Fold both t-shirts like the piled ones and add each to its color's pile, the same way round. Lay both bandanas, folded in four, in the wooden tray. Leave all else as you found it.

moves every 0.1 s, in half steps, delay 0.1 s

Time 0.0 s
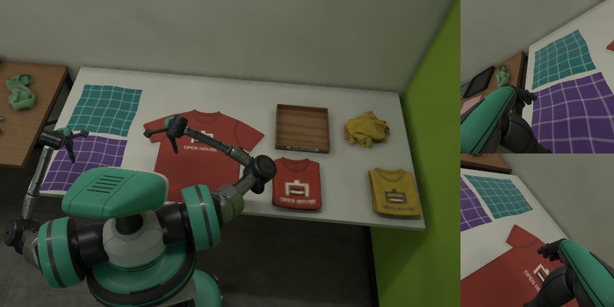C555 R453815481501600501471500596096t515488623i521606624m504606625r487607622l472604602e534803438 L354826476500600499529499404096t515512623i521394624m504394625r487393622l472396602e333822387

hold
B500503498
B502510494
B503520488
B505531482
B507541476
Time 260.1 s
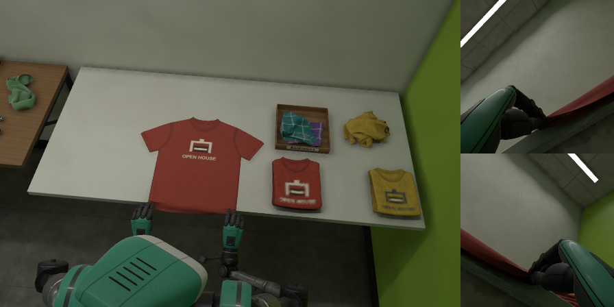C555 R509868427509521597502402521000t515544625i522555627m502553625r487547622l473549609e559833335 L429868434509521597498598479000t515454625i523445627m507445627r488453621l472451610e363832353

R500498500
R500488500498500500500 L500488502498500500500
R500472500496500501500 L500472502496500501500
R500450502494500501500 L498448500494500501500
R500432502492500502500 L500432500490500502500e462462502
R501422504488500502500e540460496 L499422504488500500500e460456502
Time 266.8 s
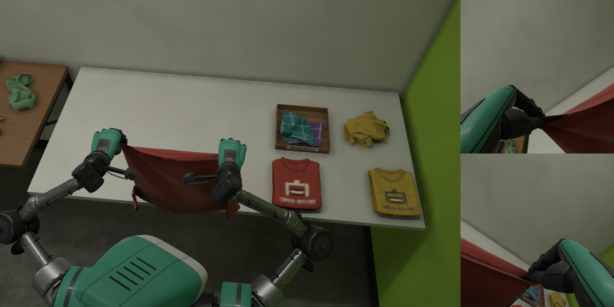C555 R504753420504587549508451587000t515546625i523556627m504553626r487547622l473549609e566774360 L424753428505587549491549413000t515453625i523444627m508444628r488453621l472451610e353774371

R501572504492500500500 L500572502492500500500
R501582504490500500500 L501580504492502500500
R501582504490500502500 L499582504492500500500
R501582504492500502500 L499582504490500502500
R501580504492502502500e516528478 L500582502490500502500
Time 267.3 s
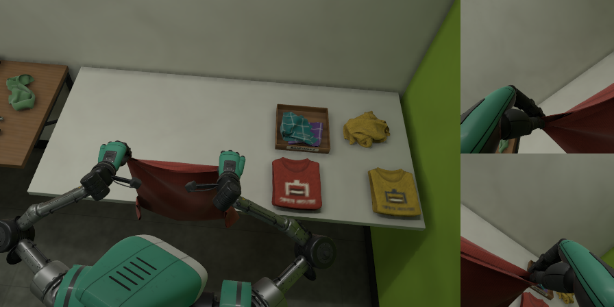C555 R504772421504590543508457590000t515546625i523556627m504553626r487547622l473549609e569783357 L424772428504590543492543410000t515453625i523444627m508444628r488453621l472451610e348780367

R501580504492502500500 L500580502490500502500
R501580504492500500500 L500580502492500500500
R501574504492500500500 L501574504492500500500
R501564504492500502500 L501564504492500500500
R500548502494500501500 L500548502494500501500
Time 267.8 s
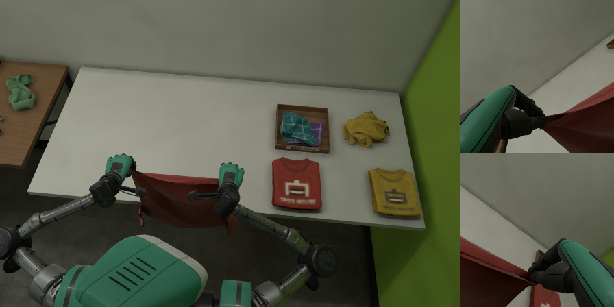C555 R504792421504593536509464593000t515546625i523556627m504553626r487547622l473549609e573790352 L424792429504593536491536407000t515453624i523444627m508444628r488453621l472451610e345786362

R500534500496500501500 L500534500
R500516498 L500518498498500500500
hold
R500500500 L500498500
hold
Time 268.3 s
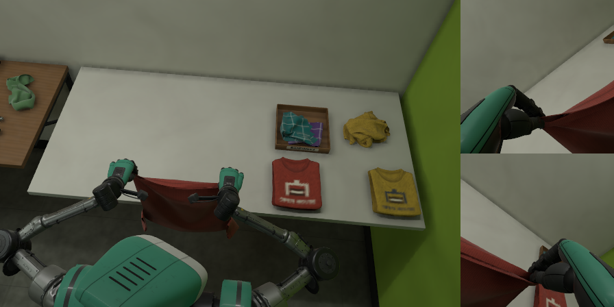C555 R504798421503594534509466594000t515546625i523556627m504554626r487547622l473549609e573793350 L424798429503594534491534406000t515453624i523444627m508444628r488453621l472451610e344789361

hold
hold
hold
R500496500
L500498500
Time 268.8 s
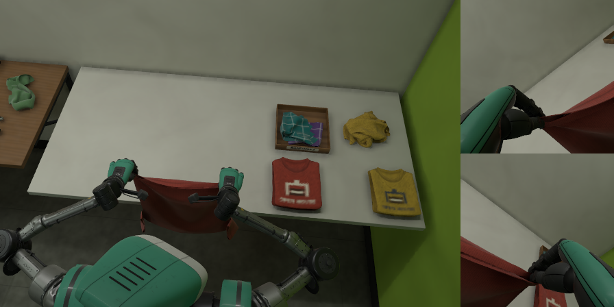C555 R504798421503594534509466594000t515546625i523556627m504554626r487547622l473549609e573793350 L424798429503594534491534406000t515453624i523444627m508444628r488453621l472451610e344789361

hold
hold
L500498498
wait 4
B502500500
B506501500
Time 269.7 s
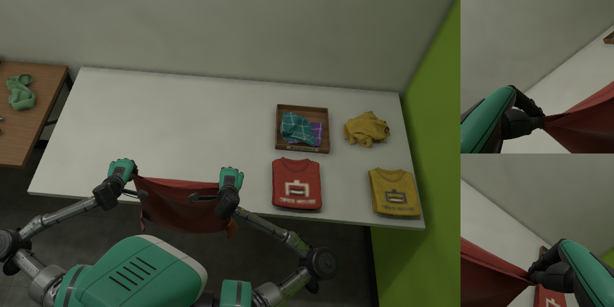C555 R504798422503594534509466594000t515546625i523556627m504554626r487547622l473549609e573793350 L424798429503594534491534406000t515453624i523444627m508444628r488453621l472451610e344788361

B512501500
B517501500
B521501500
B525502500
B530502500
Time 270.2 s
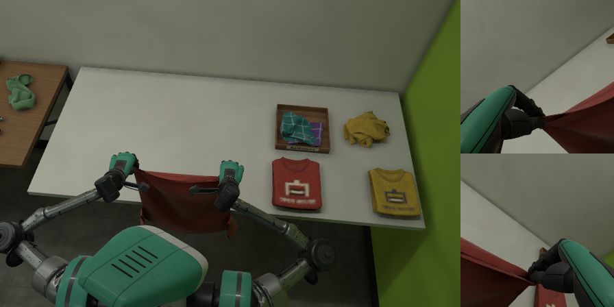C555 R505798429503594534509466594000t515546625i523556627m504554626r487547622l473549609e573793357 L424798437503594534491534406000t515453624i523444627m508444628r488453621l472451610e344788367

B534502500
B537503500
B539503500
B541503500
B543503500
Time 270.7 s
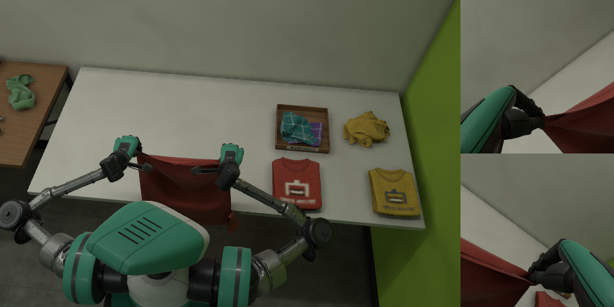C555 R505798447503594534509466594000t515546625i523556627m504554626r487547622l473549609e574793374 L425798455503594534491534406000t515453624i523444627m508444628r488453621l472451610e345788385

B545503500
B545503500
B545503500
B544503500
B543503501
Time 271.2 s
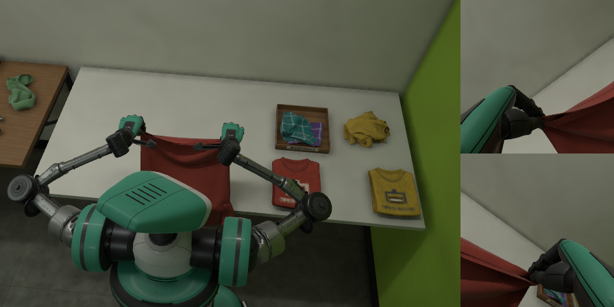C555 R506798470503594534509466594000t515546625i523556627m504554626r487547622l473549609e574793397 L426798478503594534491534406000t515453624i523444627m508444628r488453621l472451610e345788407

B540503501
B538503500
B536502500
B533502500
B529502500
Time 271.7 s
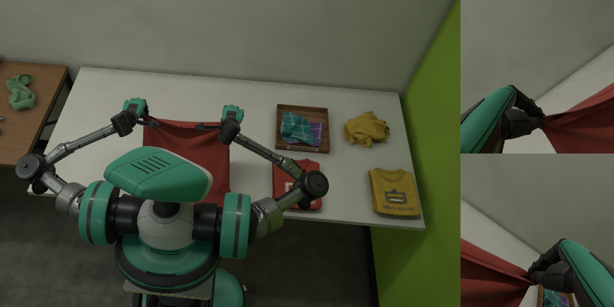C555 R506798490503594534509466594000t515546625i523556627m504554626r487547622l473549609e575793417 L426798497503594534491534406000t515453624i523444627m508444628r488453621l472451610e346788427

B524502500
B520501500
B515501500
B510501500
B505501500
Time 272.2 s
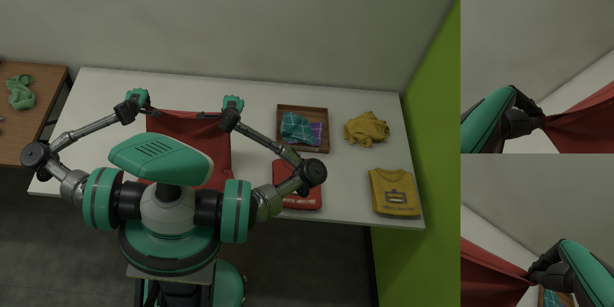C555 R506798501503594534509466594000t515546625i523556627m504554626r487547622l473549609e575793429 L426798508503594534491534406000t515453624i523444627m508444628r488453621l472451610e346788439

hold
hold
hold
hold
hold
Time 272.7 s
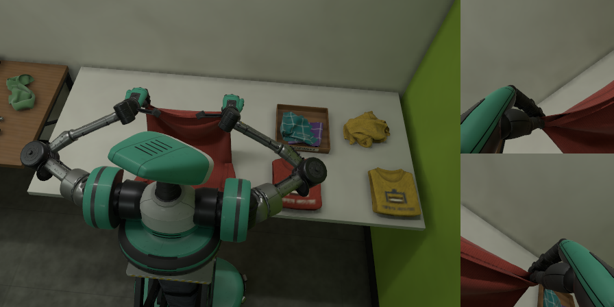C555 R506798501503594534509466594000t515546625i523556627m504554626r487547622l473549609e575793430 L426798508503594534491534406000t515453624i523444627m508444628r488453621l472451610e346788440

hold
hold
hold
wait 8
R502508510498500500500 L502508510498500500500
R506516521494500501500 L503516522494500501500
